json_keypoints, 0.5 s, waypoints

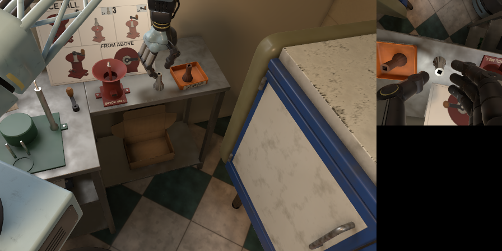R 846 54 115, 0 0 -100, -76 65 0, 43, tips 0 -33 176, 30 32 178, 0 33 178, -30 32 178. Base. Camera 63 -284 879, 59 14 -80, 37 -92 11
{"arm": {"points": [846.1, 53.9, 234.6, 869.6, 33.4, 114.6, 822.2, 74.1, 114.6], "thumb": [0.0, -33.2, 175.8], "index": [30.3, 32.3, 178.3], "middle": [0.0, 32.7, 178.1], "ring": [-30.3, 32.3, 178.3]}, "base": [0.0, 0.0, 0.000]}

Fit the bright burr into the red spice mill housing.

{"arm": {"points": [847.2, 52.9, 194.0, 870.7, 32.5, 73.9, 823.3, 73.1, 74.0], "thumb": [0.0, -33.0, 175.5], "index": [30.3, 33.0, 178.4], "middle": [0.0, 32.6, 178.2], "ring": [-30.3, 33.0, 178.4]}, "base": [0.2, 0.0, 0.000]}
